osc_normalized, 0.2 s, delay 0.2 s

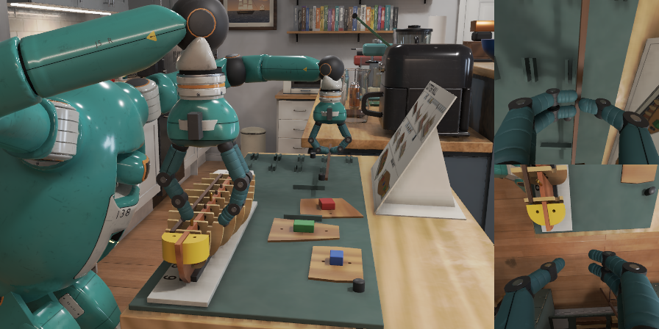R 435 -466 166, 2 1 -100, 100 0 2, 34, tips 0 -26 145, 12 25 146, -12 25 147. L 580 378 67, 1 0 -100, 100 0 1, 2, tips 0 11 129, 12 -7 131, -12 -7 130. Base. Camera 597 -1119 384, -16 96 -23, 99 16 0

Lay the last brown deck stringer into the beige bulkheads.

[0.000, 0.000, 0.000, 0.000, 0.000, 0.000, 0.46, 0.000, 0.000, 0.000, 0.000, 0.000, 0.000, 0.000, 0.000, 0.000, -0.094, -0.264, 0.047, 0.000, 0.000, 0.000, 1.00, 0.000, 0.000, 0.000, 0.000, 0.000, 0.000, 0.000, 0.000, 0.000, 0.000, 0.000, 0.000]
